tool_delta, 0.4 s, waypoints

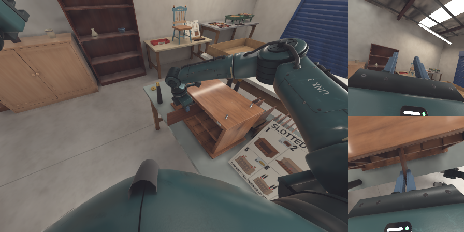R 67 427 447, 31 94 16, 46 0 -89, 5. L -346 -19 356, -8 -46 89, 100 0 9, 42. Base. Head -11 47. Camera 648, 0 73 68, 100 0 0

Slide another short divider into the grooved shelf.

R532501512500500500495 L500500500 B500500500
